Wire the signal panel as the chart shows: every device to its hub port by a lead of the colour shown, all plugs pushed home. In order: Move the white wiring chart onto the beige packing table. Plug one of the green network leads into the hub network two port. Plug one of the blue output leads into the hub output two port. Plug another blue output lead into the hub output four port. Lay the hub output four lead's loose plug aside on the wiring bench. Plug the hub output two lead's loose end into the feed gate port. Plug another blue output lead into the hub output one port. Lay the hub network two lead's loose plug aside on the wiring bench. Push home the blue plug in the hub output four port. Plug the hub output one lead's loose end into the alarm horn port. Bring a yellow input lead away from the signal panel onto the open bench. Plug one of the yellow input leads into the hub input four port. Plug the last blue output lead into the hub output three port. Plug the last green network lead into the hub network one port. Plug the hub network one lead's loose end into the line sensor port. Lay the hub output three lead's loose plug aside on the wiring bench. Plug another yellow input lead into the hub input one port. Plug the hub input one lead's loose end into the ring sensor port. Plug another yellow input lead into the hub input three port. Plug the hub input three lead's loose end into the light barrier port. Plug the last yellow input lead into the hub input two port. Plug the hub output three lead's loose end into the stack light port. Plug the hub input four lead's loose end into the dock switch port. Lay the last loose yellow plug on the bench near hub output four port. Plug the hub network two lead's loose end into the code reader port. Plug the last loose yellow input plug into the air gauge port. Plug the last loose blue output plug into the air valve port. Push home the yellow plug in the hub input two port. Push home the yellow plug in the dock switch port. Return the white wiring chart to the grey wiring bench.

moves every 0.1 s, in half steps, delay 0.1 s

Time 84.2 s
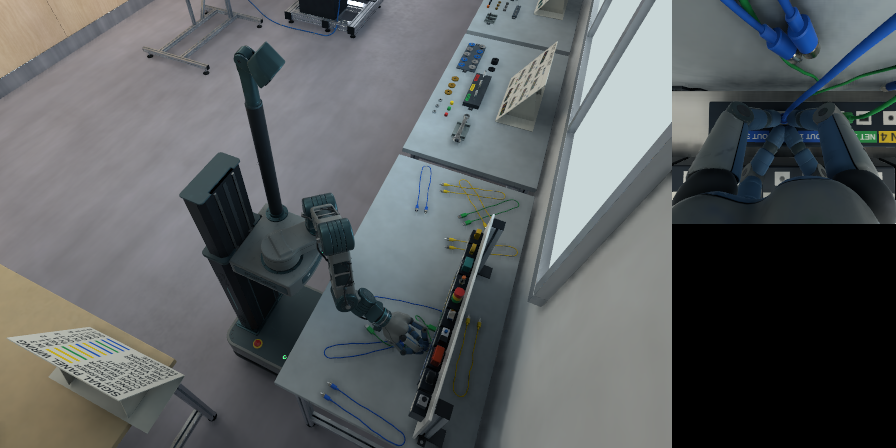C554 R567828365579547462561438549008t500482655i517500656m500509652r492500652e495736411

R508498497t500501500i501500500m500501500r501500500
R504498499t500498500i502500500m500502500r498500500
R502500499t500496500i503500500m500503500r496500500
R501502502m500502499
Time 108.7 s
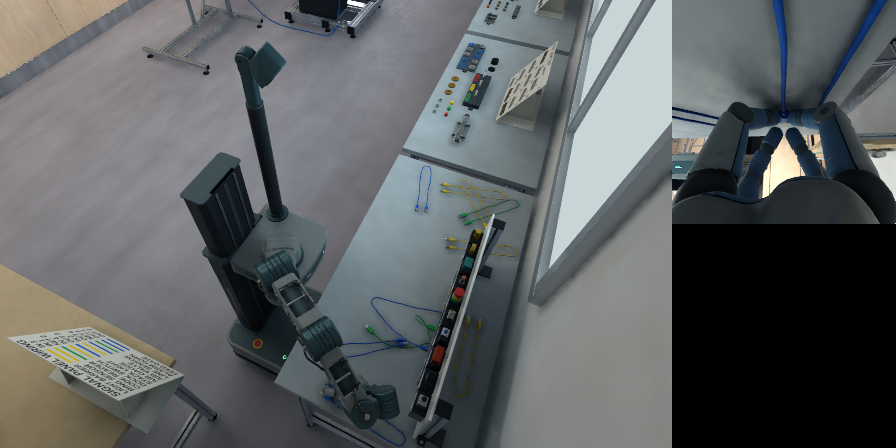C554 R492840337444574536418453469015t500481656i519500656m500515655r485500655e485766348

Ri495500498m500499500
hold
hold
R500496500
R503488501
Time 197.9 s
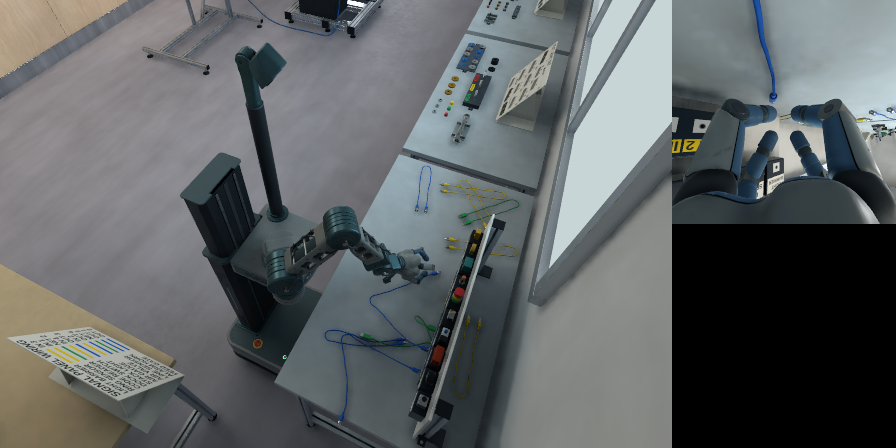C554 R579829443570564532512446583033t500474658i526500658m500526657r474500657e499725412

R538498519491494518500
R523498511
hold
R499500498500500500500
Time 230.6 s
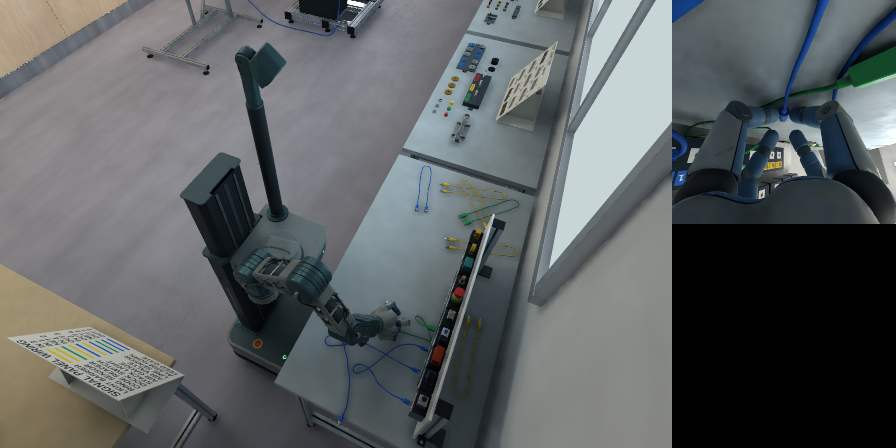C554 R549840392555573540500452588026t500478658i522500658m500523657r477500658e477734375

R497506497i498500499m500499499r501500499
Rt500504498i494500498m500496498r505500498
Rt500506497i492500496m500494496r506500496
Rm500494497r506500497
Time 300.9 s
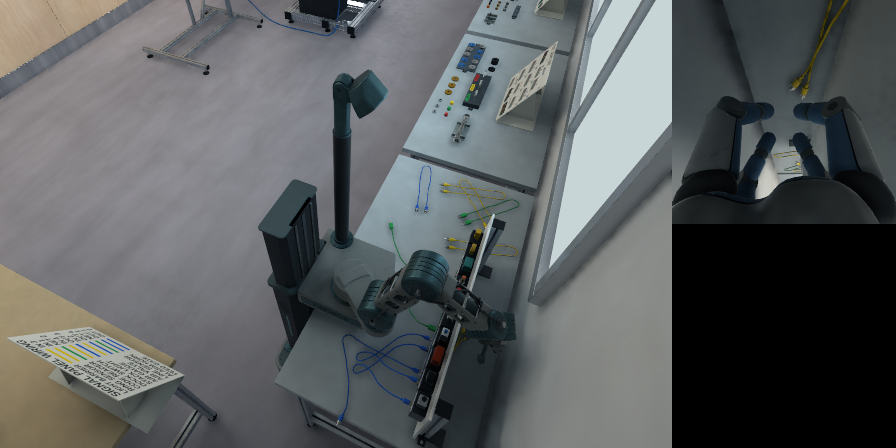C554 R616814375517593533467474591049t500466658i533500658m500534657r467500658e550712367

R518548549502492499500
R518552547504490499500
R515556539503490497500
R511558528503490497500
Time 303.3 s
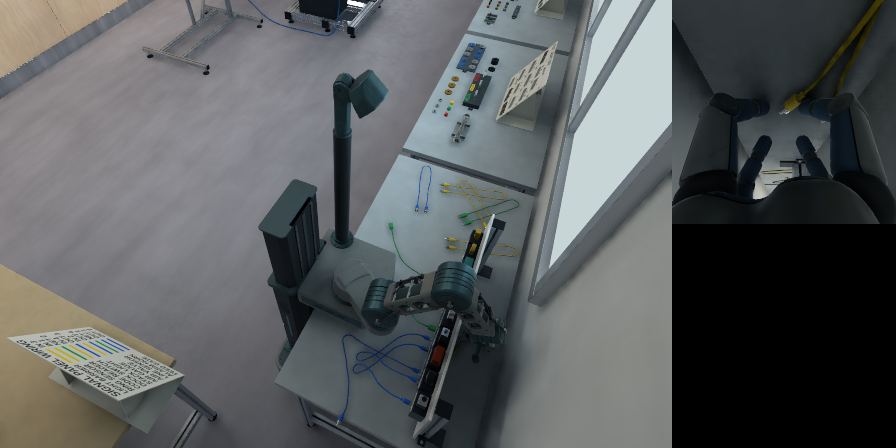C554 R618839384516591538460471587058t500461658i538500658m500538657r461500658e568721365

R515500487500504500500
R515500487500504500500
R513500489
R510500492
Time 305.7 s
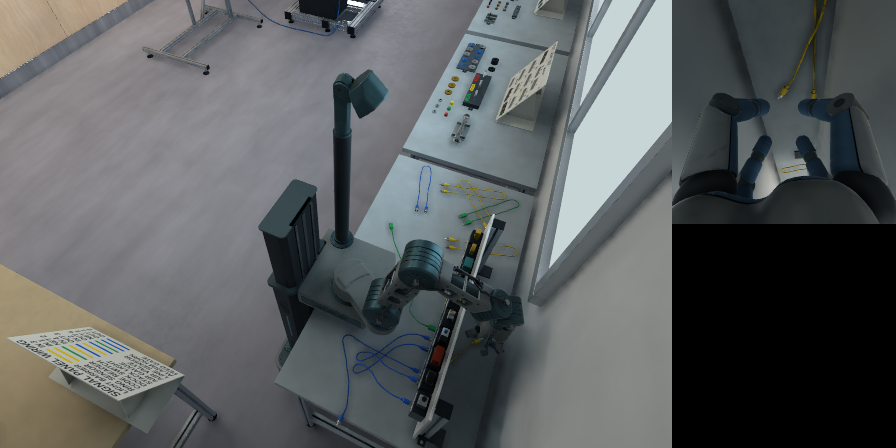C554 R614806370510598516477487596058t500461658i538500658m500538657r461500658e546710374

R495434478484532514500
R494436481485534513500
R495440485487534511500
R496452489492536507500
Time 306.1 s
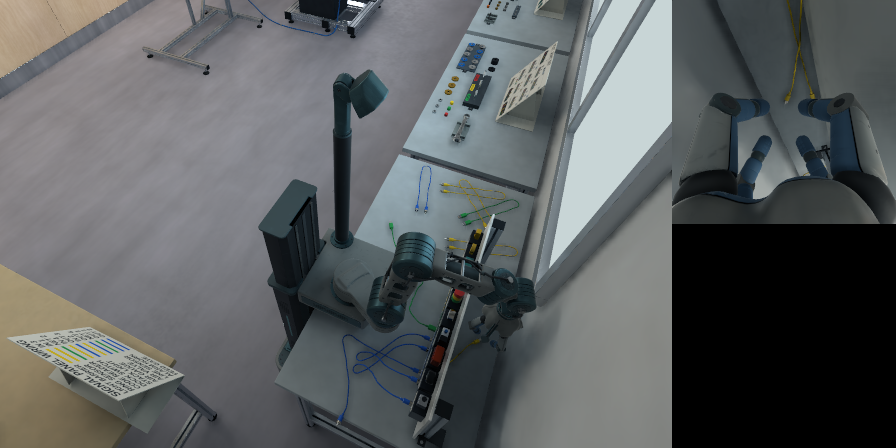C554 R612792365503600504502496600058t500461658i538500658m500538657r461500658e543708378

R497464492497538503500
R498472494501538502500e499500496
R498474494501538502500
R497474492500538500500
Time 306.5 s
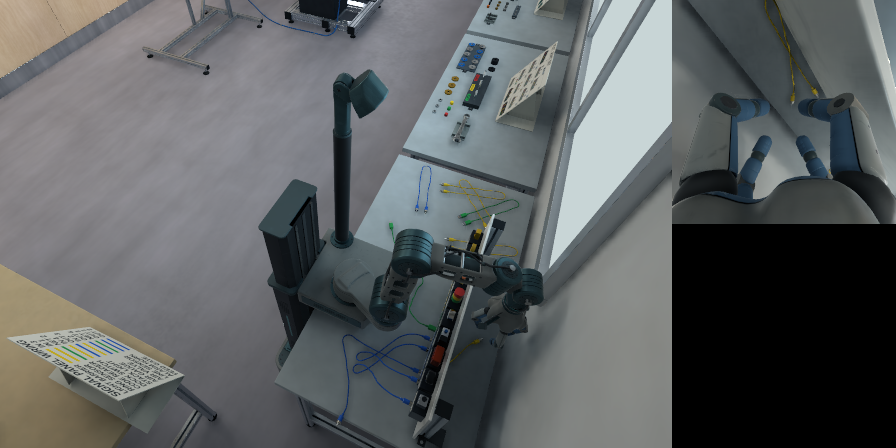C554 R612784363500600500529500596058t500461658i538500658m500538657r461500658e542708379

R498472494500536500500
R498472494500536500500
R498472494500538500500
R496474495500538500500
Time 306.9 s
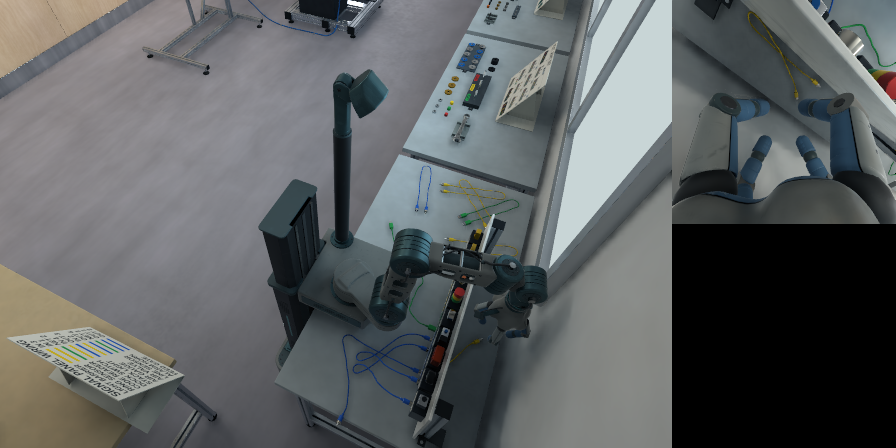C554 R611778362500600500555500584058t500461658i538500658m500538657r461500658e541708380

R494474496500536500500
R494474496501538502500
R495476497501538502500
R494478496500538500500
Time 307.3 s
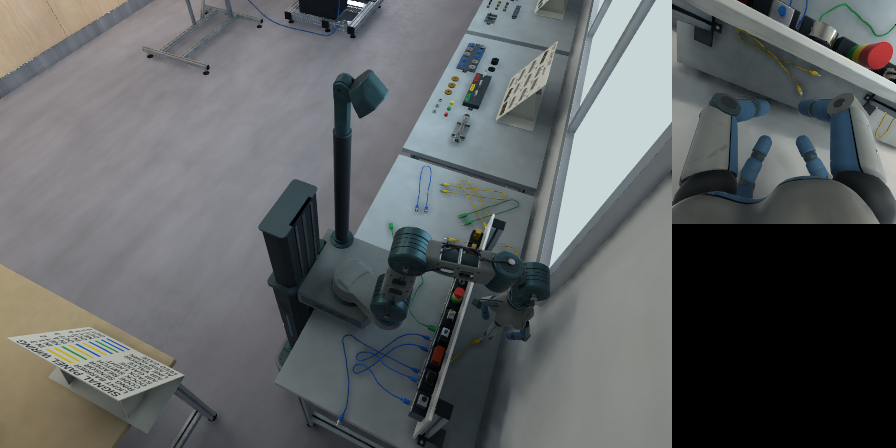C554 R610772361500600500576500565058t500461658i538500658m500538657r461500658e541708381

R492478496500536500500
R491478497500536500500
R492480496500538500500
R492484496500538500500
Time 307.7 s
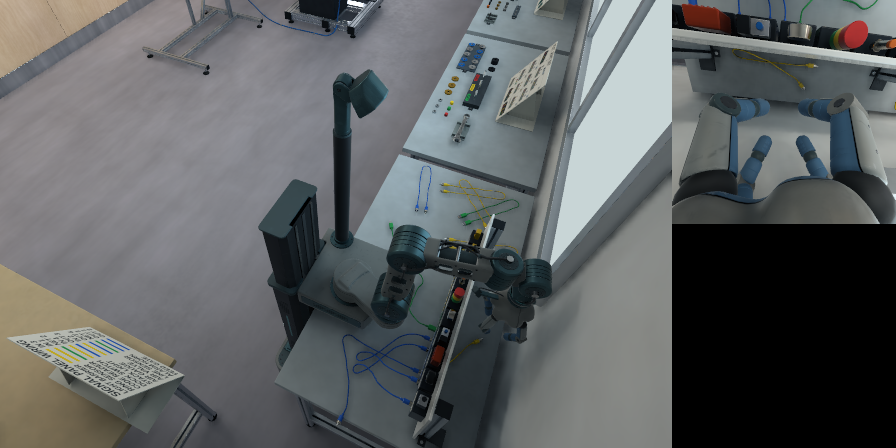C554 R609767360500600500591500541058t500461658i538500658m500538657r461500658e540708383

R493488498501536502500
R493490498501536502500
R492492496500538500500
R491490497500538500500
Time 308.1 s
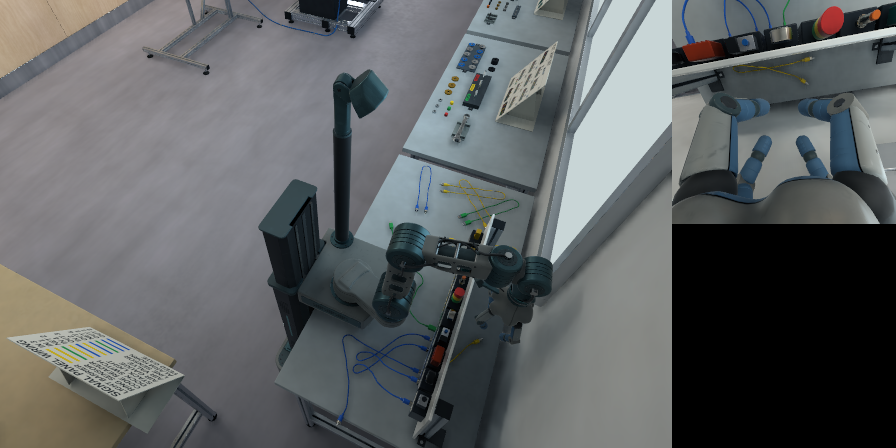C554 R607764359500600500599500514058t500461658i538500658m500538657r461500658e540708384

R491490499500538500500
R493492498500538500500
R491494499500536500500
R491492499500536500500
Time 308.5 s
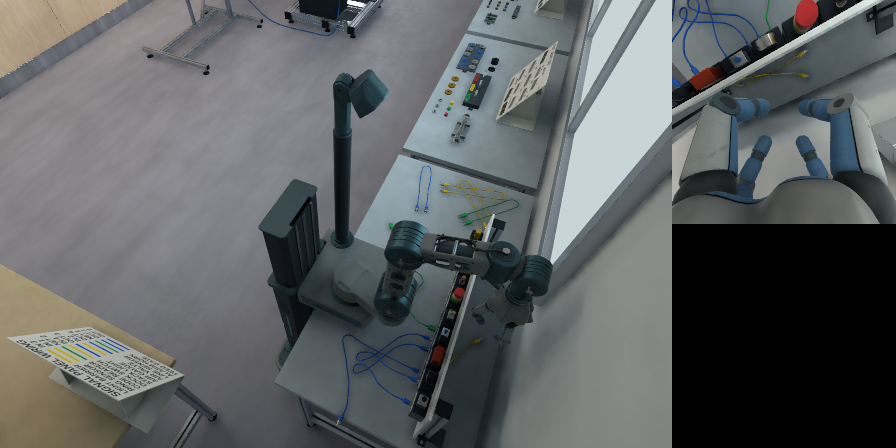C554 R605762359500600500599500485058t500461658i538500658m500538657r461500658e539708386

R491492499500538500500
R491492499500538500500
R489494499498536501500
R489494499499536503500
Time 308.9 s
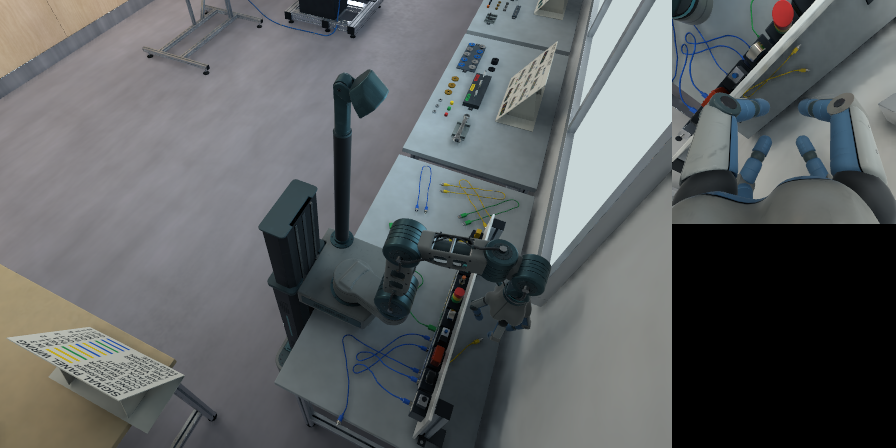C554 R603761359500600501591500458058t500461658i538500658m500538657r461500658e538708388

R489492499501538502500
R492492501500538500500
R490492501500534500500
R494496500500522500500
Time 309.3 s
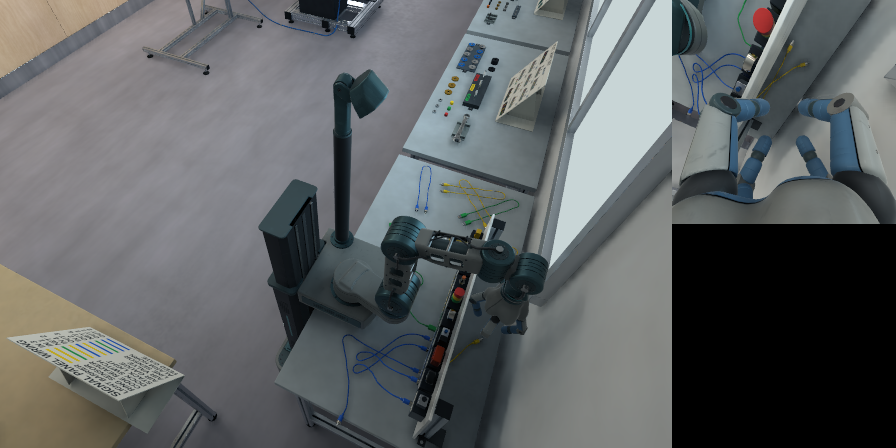C554 R601759358500600500576500435058t500461658i538500658m500538657r461500658e538708390

hold
hold
hold
hold
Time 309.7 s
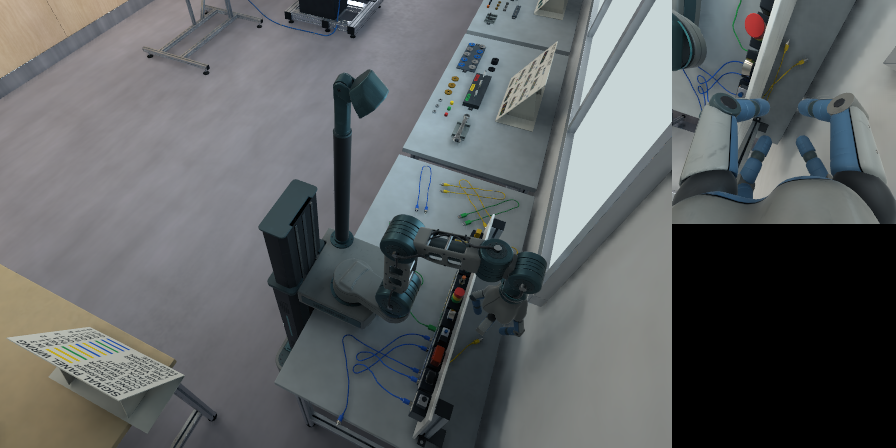C554 R600759359500600500569500428058t500461658i538500658m500538657r461500658e537708390

Rt500492502i512500503m500508502r488500502
Rt500474505i542500502m500526505r458500502
Rt500458502i562500495m500541503r438500495
Rt500459498i565500484m500546498r433500482
Rt500470495i545500482m500533495r457500484
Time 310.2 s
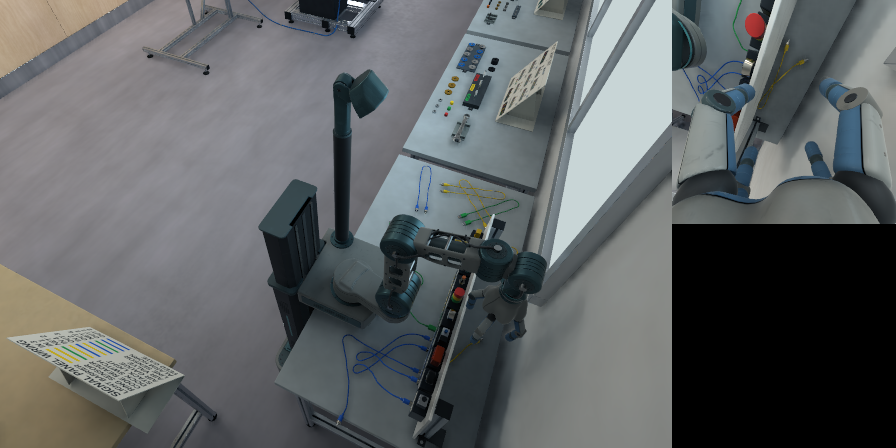C554 R600759359500600500569500428121t500428662i584500660m500568662r415500660e537708390

Ri528500483r477500487
Rr488500491
Ri508500493r491500492
Rt500506500m500494500
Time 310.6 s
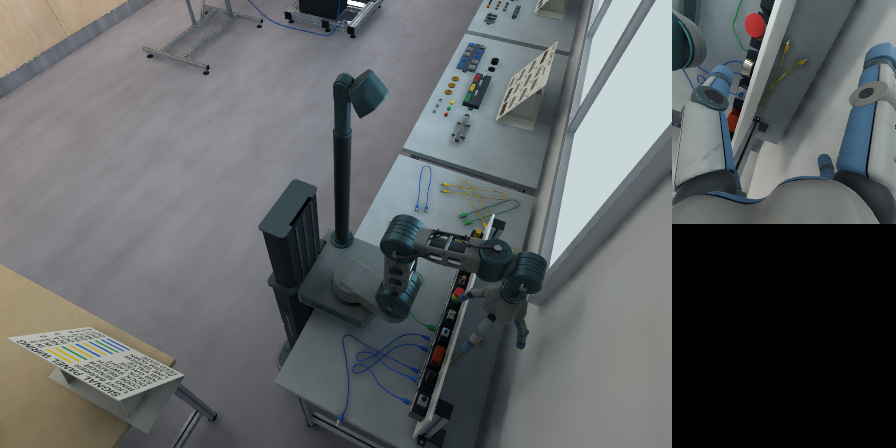C554 R600759359500600500569500428161t500407658i621500641m500592657r381500643e537708390

Rt500512500m500488500
Rt500511500m500488500
Rt500511500m500489500
Rt500511500m500489500
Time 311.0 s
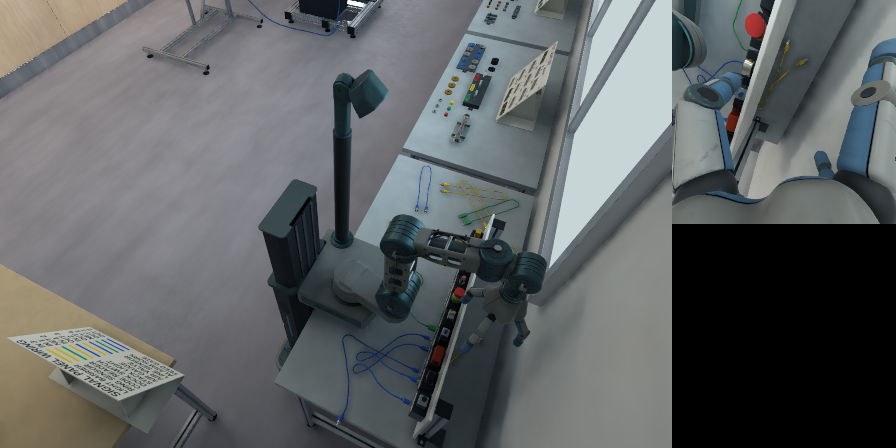C554 R600759359500600500569500428144t500419658i624500639m500581658r376500638e537708390

Rt500511500m500489500
Rt500510500m500489500
Rt500511500m500489500
Rt500511500m500489500
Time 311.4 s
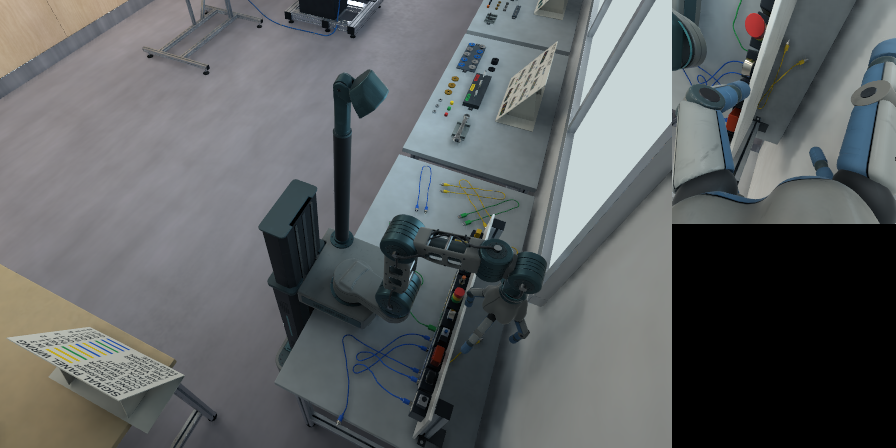C554 R600759359500600500569500428118t500432658i624500639m500568658r376500638e537708390

Rt500511500m500489500
Rt500511500m500489500
Rt500511500m500488500
Rt500512495m500488499
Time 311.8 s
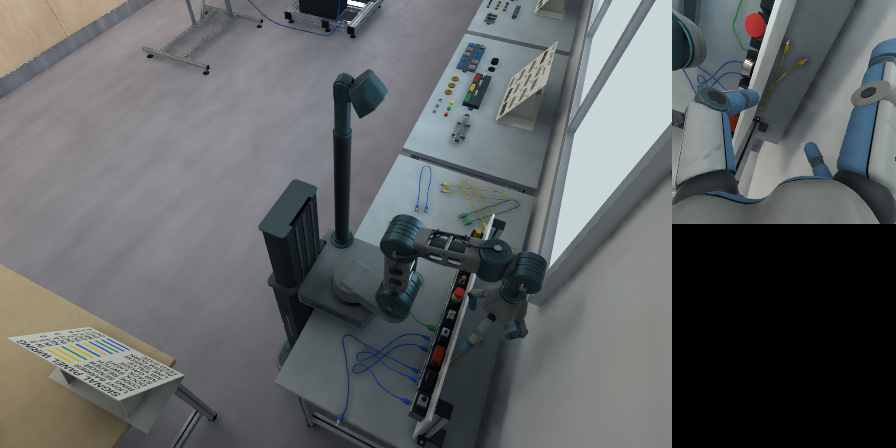C554 R600759359500600500569500428091t500446658i624500639m500556658r376500638e537708390

Rt500512485m500488490
Rt500511480m500488481
Rt500512476m500487472
Rt500511483m500488478
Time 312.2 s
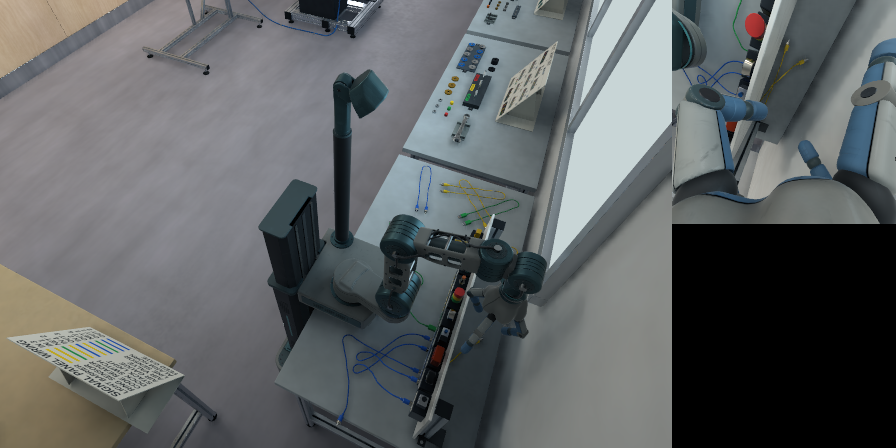C554 R600759359500600500569500428059t500462641i624500639m500540646r376500638e537708390

Rt500511490m500489486
Rt500508497m500490495
Rt500502498m500496497
Rt500504497i498500502m500493495r503500502
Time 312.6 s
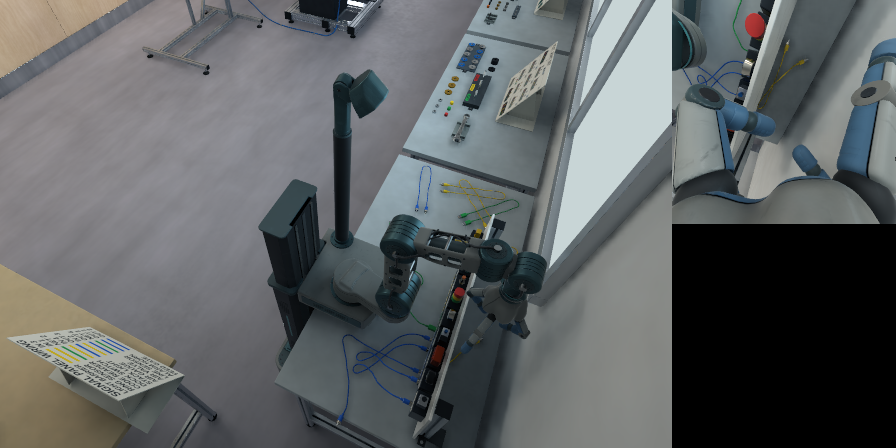C554 R600759359500600500569500428033t500475627i624500639m500527628r376500638e537708390

Rt500502499i500500499m500497498r501500500
Rt500505497i498500502m500493496r503500503
Rt500499501i501500499m500502502r498500498
Rt500502499i499500500m500497499r501500501
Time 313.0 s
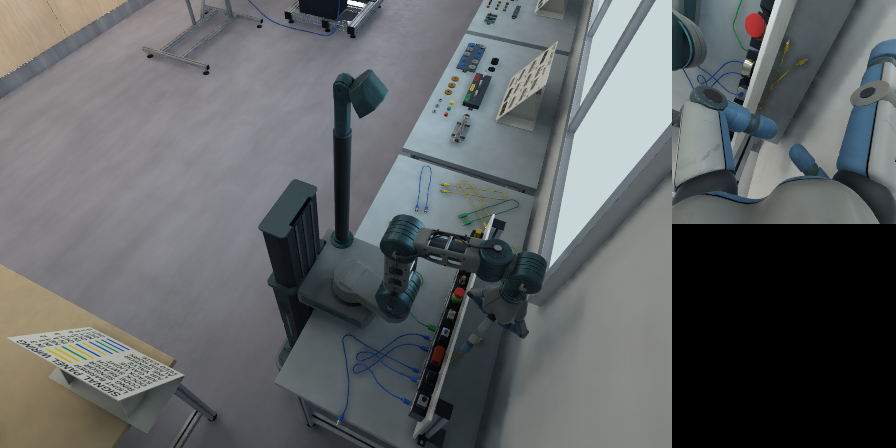C554 R600759359500600500569500428025t500478626i623500639m500521624r378500640e537708390

Rt500499502i502500498m500502503r498500498
hold
R502504499500502500500
R503506497500504500500
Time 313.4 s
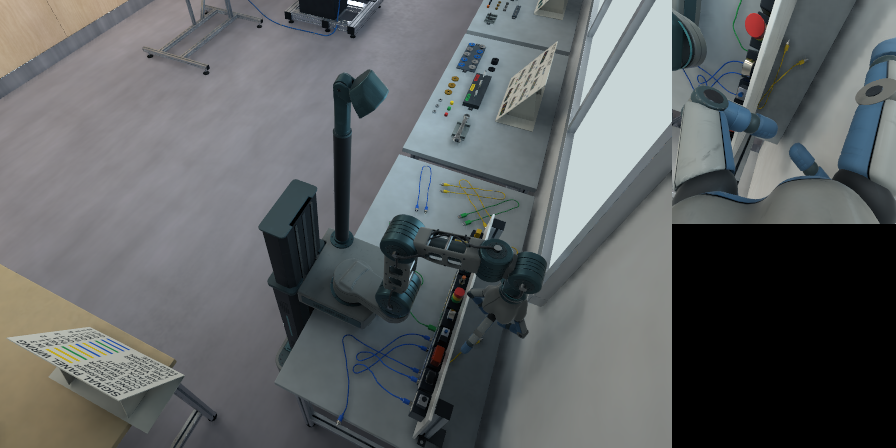C554 R600759358500600500569500428027t500477627i624500638m500523626r376500638e537708390

R505508496500504500500
R504508494500504500500
R504510494500506500500
R506512494500508500500
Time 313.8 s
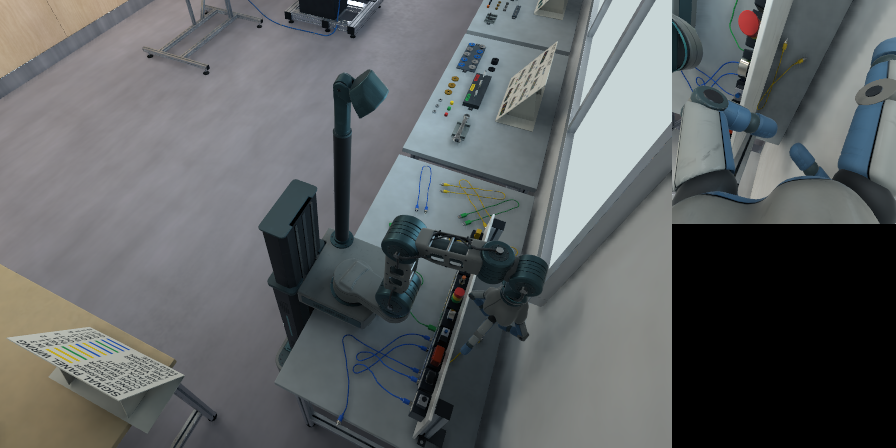C554 R601760358500600500567500426027t500477628i625500637m500523627r376500638e538708390

R506512494500508500500
R508512493500508500500
R506512494499508498500
R506512494499508498500
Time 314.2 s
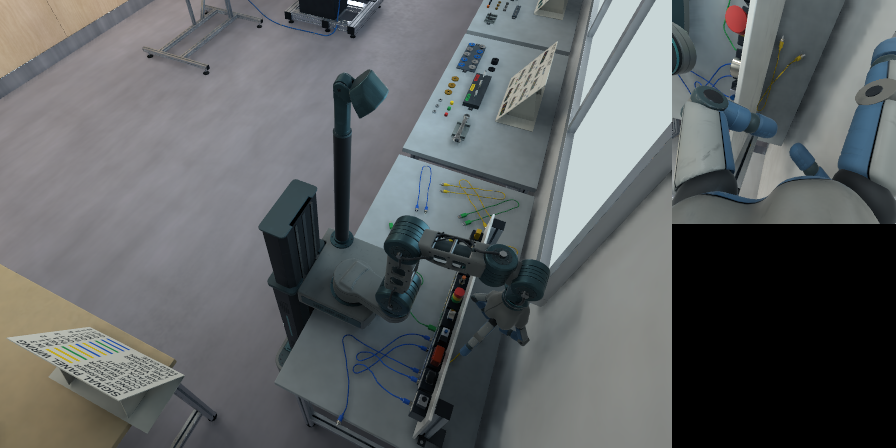C554 R603763356500600500562501422027t500477628i625500637m500523627r376500638e540708390

R506510494500506500500
R505510496
R505508496500502500500
R503506497
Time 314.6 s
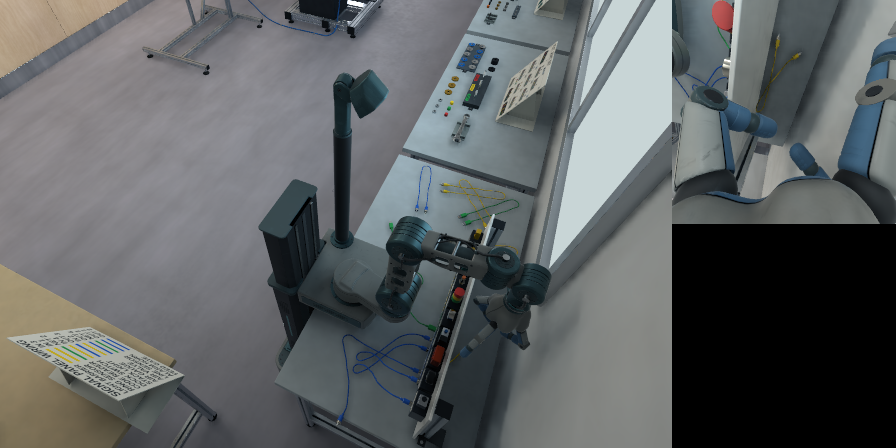C554 R604765355500600500559500419027t500477628i625500637m500523627r376500638e541708389

R503504497
hold
hold
hold
R499526496500504500500
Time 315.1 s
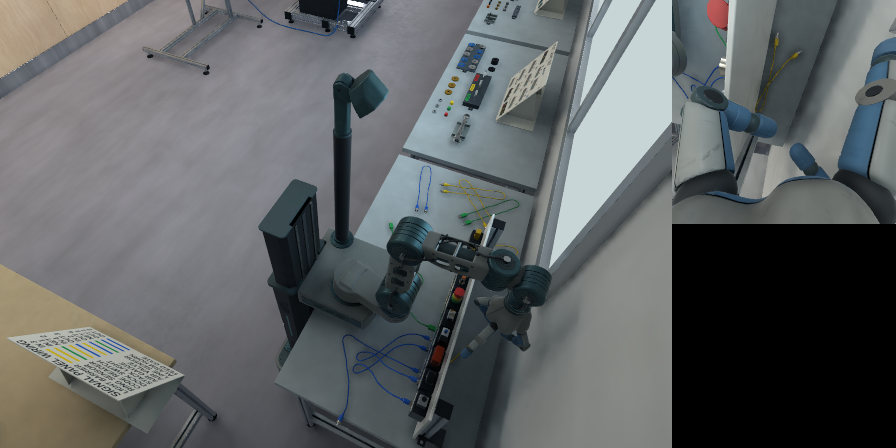C554 R605766355500600500559500419027t500477628i625500637m500523627r376500638e542708389

R500554494499508498500
R502572493
R501580496500504500500
R501586497500502500500
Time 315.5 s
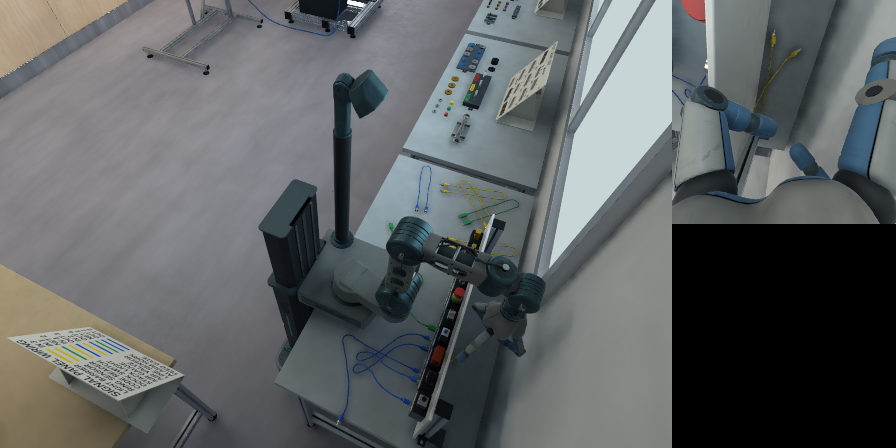C554 R605776354500600500556500417027t500477628i625500637m500523627r376500638e542708389

R501586497
R500586500
R501586502
R509580516
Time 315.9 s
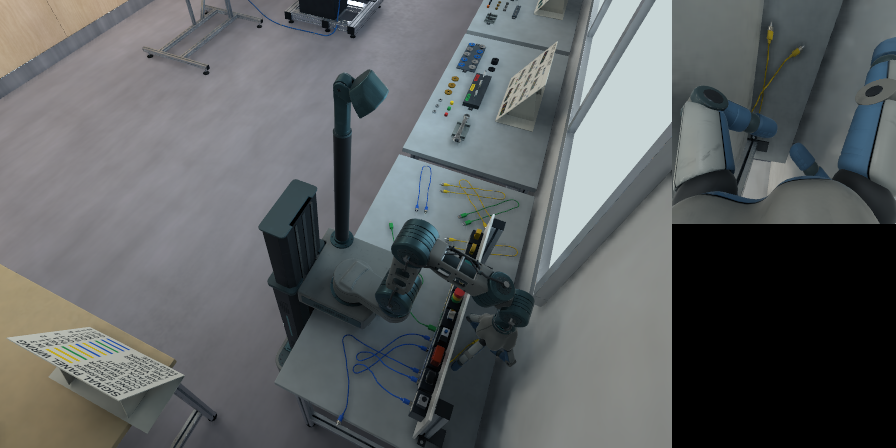C554 R605795353500600500555500417028t500477628i625500637m500523627r376500638e545708387

R518570534499498498500
R526556552499496498500
R532546563500496500500
R533544567500496500500
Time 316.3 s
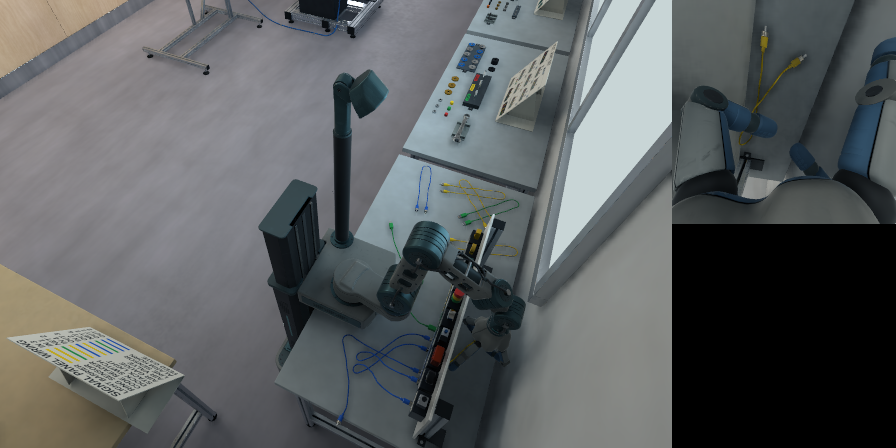C554 R608810360500600500556500417028t500477628i625500637m500523627r376500638e552708386

R532548565499494498500
R525558551499492498500
R520568534500492500500
R513566519502492499500
